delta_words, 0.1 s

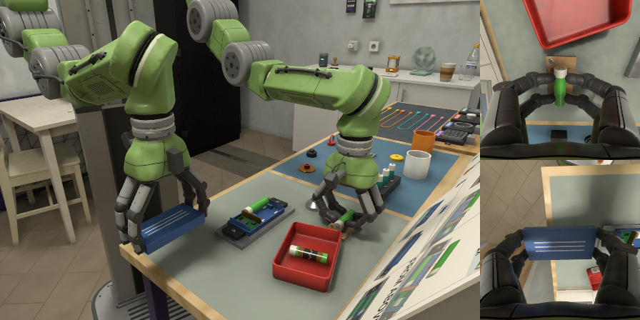R -124 301 450, 0 100 0, 67 0 74, 106, tips 18 -61 148, 18 60 147, -18 60 147, -18 -61 147. L 198 374 549, 0 100 0, -74 0 68, 12, tips 18 14 130, 18 -14 130, -18 -14 131, -18 14 131. Base. Camera 386, -1 40 92, 100 2 0

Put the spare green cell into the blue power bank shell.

R right 0 close 15t500521501i500459498m500459499r500547497 L up 3 tipaway 0 close 12t500488492i500519488m500520487r500480487 B500500500
